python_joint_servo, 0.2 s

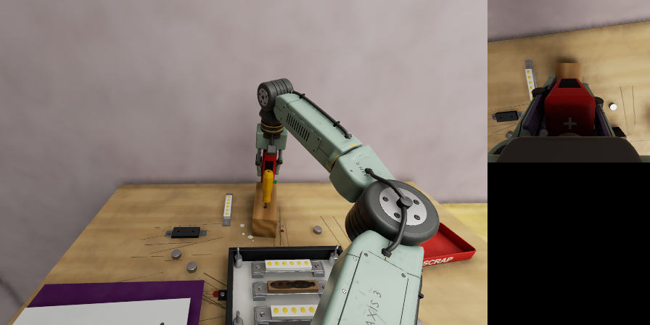R joints 45 105 -76 69 94 -98 34, 863 -88 157, 21 -1 -98, -11 -99 -2, 41. Torso joints 617. Base. Camera 247 -1 514, 88 -1 -48, -1 -100 0
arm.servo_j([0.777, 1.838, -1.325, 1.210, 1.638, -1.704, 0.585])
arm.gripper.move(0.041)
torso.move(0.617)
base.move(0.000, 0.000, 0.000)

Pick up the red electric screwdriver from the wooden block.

arm.servo_j([0.772, 1.845, -1.322, 1.195, 1.642, -1.715, 0.578])
arm.gripper.move(0.030)
